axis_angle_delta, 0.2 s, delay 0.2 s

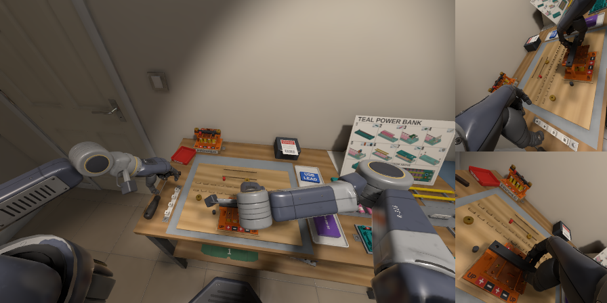R 379 -21 957, 0 -6 -100, 100 0 0, 14, tips 15 32 124, 24 61 125, 6 61 125, -10 42 56, -22 42 51. L 392 266 1005, 0 0 -100, -79 61 0, 40, tips 15 -9 124, 15 -85 125, 6 -44 74, -10 -40 66, -21 -39 59. Base. Camera 115 12 1463, 72 9 -69, 13 -99 0

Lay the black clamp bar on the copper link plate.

right position: 0.0 -0.1 -0.7; rotation: 0.97 -0.17 -0.18 1.3; gripper: 0.0; thumb: 0.4 3.0 -1.3; index: -0.3 -1.5 -0.6; middle: -0.1 -1.5 -0.7; ring: 0.0 0.0 0.0; little: 0.0 0.0 0.0
left position: 0.0 0.0 0.0; gripper: 4.0; thumb: 0.0 0.0 0.0; index: 0.0 0.0 0.0; middle: 0.0 0.0 0.0; ring: 0.0 0.0 0.0; little: 0.0 0.0 -0.1
base: 0.0 0.0 0.0
